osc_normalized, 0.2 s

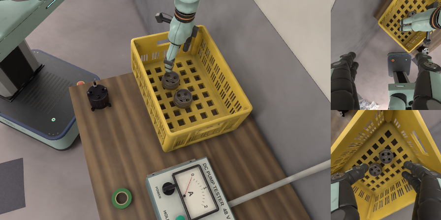R 732 86 180, 0 0 -100, 0 100 0, 92, tips 0 -58 176, 15 57 178, -15 56 178. L 635 251 424, 0 0 -100, 0 -100 0, 152, tips 0 92 177, 15 -91 178, -15 -91 178. Camera 870 -477 847, -11 46 -88, 91 41 10

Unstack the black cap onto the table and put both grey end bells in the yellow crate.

[-0.067, -0.031, 0.254, 0.000, 0.000, 0.000, -0.21, 0.000, 0.000, 0.000, 0.000, 0.000, 0.000, 0.000, 0.000, 0.000, 0.000, 0.000, 0.000, 0.000, 0.000, 0.000, -1.00, 0.000, 0.000, 0.000, 0.000, 0.000, 0.000, 0.000, 0.000, 0.000]
